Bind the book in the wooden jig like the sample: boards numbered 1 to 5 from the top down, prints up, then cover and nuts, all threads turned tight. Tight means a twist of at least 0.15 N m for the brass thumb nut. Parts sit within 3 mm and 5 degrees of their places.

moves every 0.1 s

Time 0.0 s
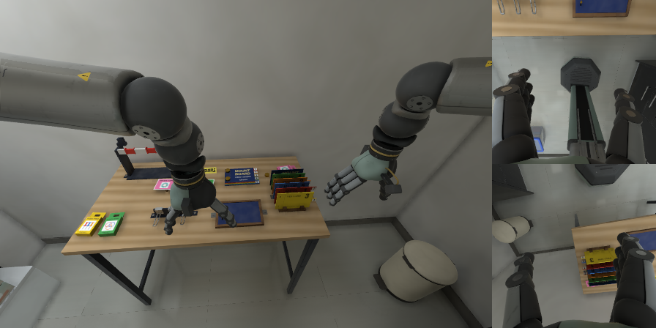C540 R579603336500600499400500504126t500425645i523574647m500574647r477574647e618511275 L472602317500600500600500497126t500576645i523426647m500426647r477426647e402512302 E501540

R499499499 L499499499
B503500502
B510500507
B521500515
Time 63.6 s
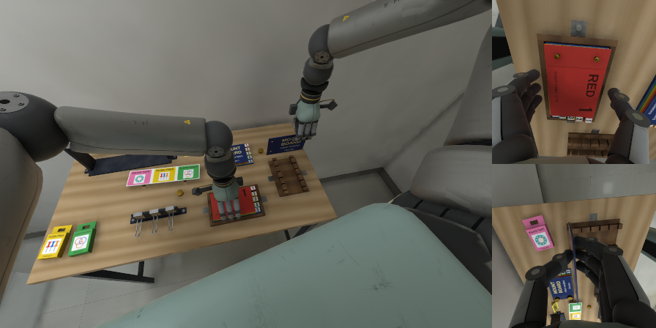C555 R550625369501600492518492402000t500491645i523508646m500507647r477507646e588510325 L483651318502600501482499598112t500566645i523438647m500437647r477437646e420549300 E478555

R499451497e510489488 L506471501508512497500t500506500i500491500m500492500r500492500
R496460493496505501500e506492491 L509469503511517496500
R494474488492510503500 L511468505513521494500t500501500
R492487484490513504500 L512466506515524493500
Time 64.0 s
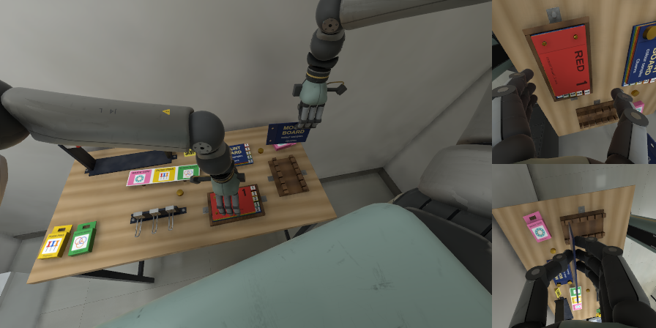C555 R548610366497599484509485402000t500491645i523508646m500507647r477507646e592506321 L488637321512598517510482598122t500570645i523431646m500431646r477431646e414540299 E478555

R491495481489515504500 L512464506516525493500
R490500478486518506500 L513464506516525493500e477482487
R489501475484520507500 L513464506516526493500
R489501473484521507500 L513465506516525493500
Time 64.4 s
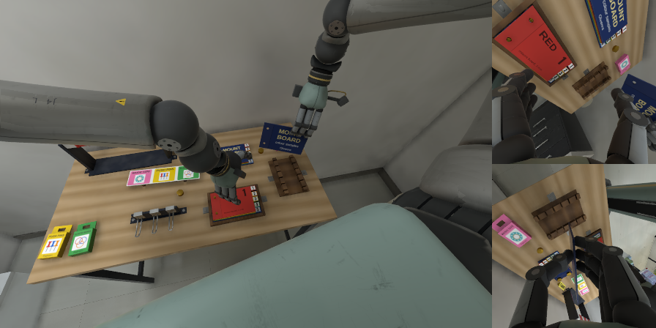C555 R543610356481592467484464408000t500491645i523508646m500507647r477507646e597511321 L494621324532589532542457580122t500571645i523431647m500431646r477431646e405532293 E478555

R488502473484522507500 L512466506516523493500
R488502473484522507500 L510472505513520494500
R488501472483522508500 L509477504511517495500
R489501472483522508500 L509481504509515496500
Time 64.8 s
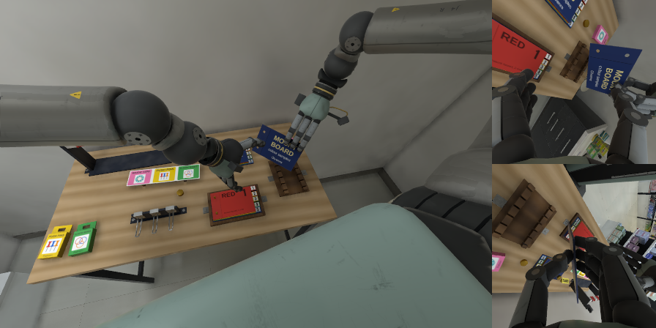C555 R537610344458579456461440430000t500491645i523508646m500507647r477507646e610523317 L500609327549579536557440555122t500571645i523431647m500431646r477431646e396532288 E478555

R489502473484521507500 L511485505509514496500
R489502472484521507500 L515493509508513496500
R489502472484521508500 L518503510506510497500
R491501477486518507500 L517510509504505498500
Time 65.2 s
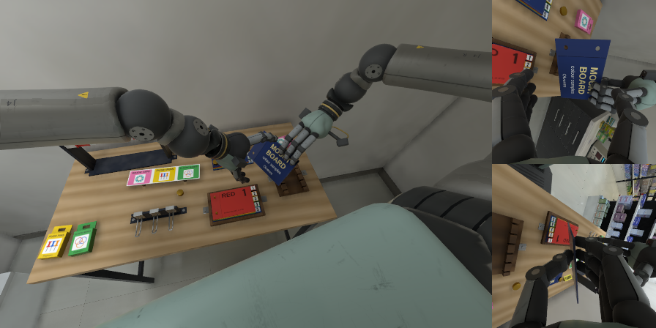C555 R532611333435562456451422461000t500491645i523508646m500507647r477507646e624541306 L507608331558573535563432538122t500571645i523431647m500431647r477431646e395536288 E478555

R493500483490513505500 L514513507
R495500490495507502500 L507509503
L501503500500500500500
hold
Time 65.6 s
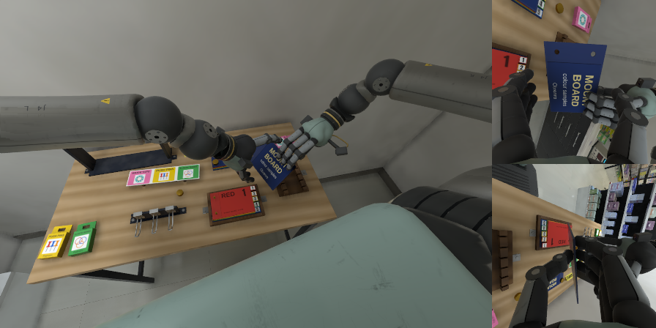C555 R530612330430557458451418471000t500491645i523508646m500507647r477507646e628548300 L509611333559573535563432537122t500571645i523431647m500431647r477431646e397540291 E478555

hold
hold
L500499498
R501499498
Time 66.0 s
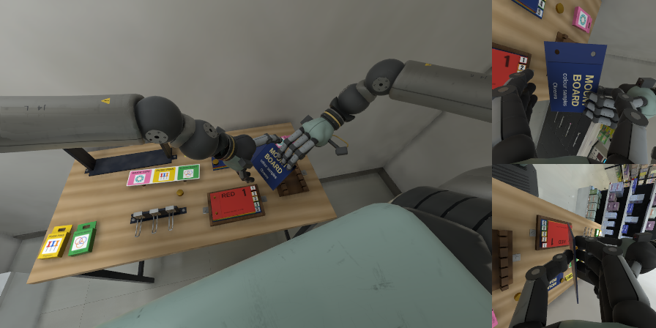C555 R530612330430557458451418471000t500491645i523508646m500507647r477507646e628548300 L509611333559573535563432537122t500571645i523431647m500431647r477431646e397539291 E478555

L499499497
hold
Rt500512495i500493497r500494497
L500499499
